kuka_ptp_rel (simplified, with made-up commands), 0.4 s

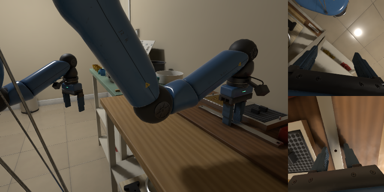R joints 28 24 94 0 -114 -90, 516 -443 888, 6 -3 -100, -88 47 -6, 42. L joints 5 -12 125 0 -113 0, 345 240 819, 0 0 -100, -9 100 0, 94. Torso joints 650. Base. Camera -90 -515 1150, 76 56 -32, 60 -80 1

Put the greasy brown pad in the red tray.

R: PTP_REL {A1 -2.54, A2 2.28, A3 6.42, A4 -0.25, A5 -0.09, A6 2.45}
R: GRIP(53.7)
L: PTP_REL {A1 -0.03, A2 0.12, A3 -0.15, A4 -0.01, A5 -0.02, A6 0.03}
